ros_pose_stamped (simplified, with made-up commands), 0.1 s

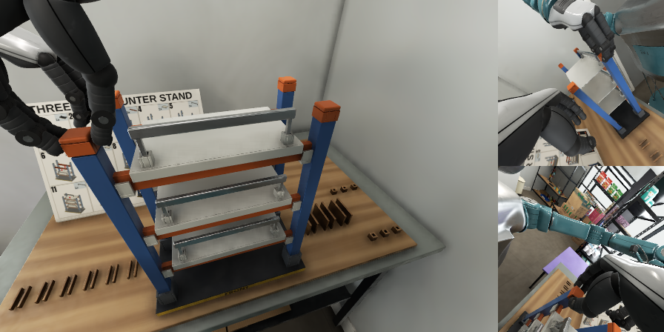R 382 76 1194, 2 3 -100, -3 100 3, 17, tips 16 31 124, 21 63 125, 4 63 125. L 521 160 1154, -1 -2 -100, 2 100 -2, 34, tips 15 -22 124, 21 -71 125, 4 -71 125. Base. Head -16 38. Camera 191 -24 1281, 76 -22 -61, -27 -96 0
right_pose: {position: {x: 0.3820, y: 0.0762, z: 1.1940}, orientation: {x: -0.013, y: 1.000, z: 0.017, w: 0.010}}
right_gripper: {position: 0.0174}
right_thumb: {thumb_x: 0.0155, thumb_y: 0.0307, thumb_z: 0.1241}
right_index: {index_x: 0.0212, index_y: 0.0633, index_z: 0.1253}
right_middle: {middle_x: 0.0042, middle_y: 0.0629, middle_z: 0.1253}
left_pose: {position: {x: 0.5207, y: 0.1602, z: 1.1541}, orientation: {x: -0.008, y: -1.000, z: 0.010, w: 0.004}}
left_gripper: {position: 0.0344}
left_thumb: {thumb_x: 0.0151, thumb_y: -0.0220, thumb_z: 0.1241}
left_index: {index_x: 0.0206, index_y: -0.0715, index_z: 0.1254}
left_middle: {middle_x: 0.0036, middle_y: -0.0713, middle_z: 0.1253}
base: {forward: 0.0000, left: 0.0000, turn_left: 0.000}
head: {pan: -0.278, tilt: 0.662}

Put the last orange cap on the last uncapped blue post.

right_pose: {position: {x: 0.3820, y: 0.0762, z: 1.1936}, orientation: {x: -0.013, y: 1.000, z: 0.017, w: 0.010}}
right_gripper: {position: 0.0198}
right_thumb: {thumb_x: 0.0155, thumb_y: 0.0291, thumb_z: 0.1242}
right_index: {index_x: 0.0210, index_y: 0.0641, index_z: 0.1253}
right_middle: {middle_x: 0.0044, middle_y: 0.0651, middle_z: 0.1254}
left_pose: {position: {x: 0.5205, y: 0.1601, z: 1.1543}, orientation: {x: -0.008, y: -1.000, z: 0.011, w: 0.004}}
left_gripper: {position: 0.0345}
left_thumb: {thumb_x: 0.0149, thumb_y: -0.0220, thumb_z: 0.1240}
left_index: {index_x: 0.0206, index_y: -0.0715, index_z: 0.1253}
left_middle: {middle_x: 0.0037, middle_y: -0.0714, middle_z: 0.1253}
base: {forward: -0.0002, left: -0.0001, turn_left: 0.000}
